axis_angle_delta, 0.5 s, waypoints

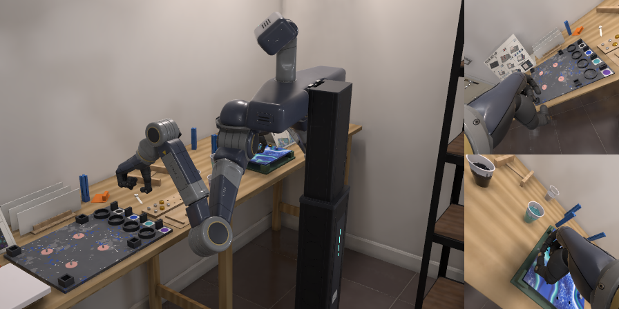R 377 -499 85, 0 1 -100, 100 6 0, 2, tips 18 34 106, 18 57 108, 7 45 63, -10 43 56, -22 42 51. L 322 380 274, 0 0 -100, -100 0 0, 15, tips 17 -26 107, 17 -68 108, 6 -44 74, -10 -40 66, -21 -39 60. Base. Camera -589 1463 934, 45 -82 -36, -88 -48 0

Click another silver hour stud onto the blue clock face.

right position: -3.6 -13.8 -1.3; rotation: -0.94 0.33 -0.01 0.5; gripper: 0.0; thumb: 0.0 0.5 -0.3; index: 0.1 -0.7 -0.4; middle: 0.0 -0.1 0.1; ring: 0.0 0.0 0.0; little: 0.0 0.0 0.0
left position: 0.0 -0.1 0.0; gripper: 1.5; thumb: 0.0 0.0 0.0; middle: 0.0 0.0 -0.1; ring: 0.0 0.0 0.0; little: 0.0 0.0 0.0
base: 0.0 0.0 0.0
